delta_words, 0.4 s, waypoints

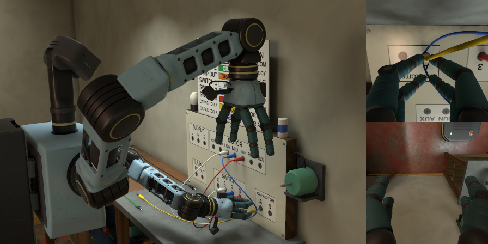R 117 248 956, 0 100 0, -46 0 89, 112, tips 19 -66 131, 19 66 131, -19 66 131, -19 -66 131. L 194 612 1506, 86 22 45, -47 0 89, 5, tips 19 10 132, 19 -12 132, -19 -8 131, -19 11 131. Base. Camera 691, -1 20 98, 100 3 0

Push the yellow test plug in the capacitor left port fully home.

R right 0 tipaway 0i500500500m500500500r500500500 L right 0 tipright 1 close 1t500502500i500502499m500504500r500495501 B500500500
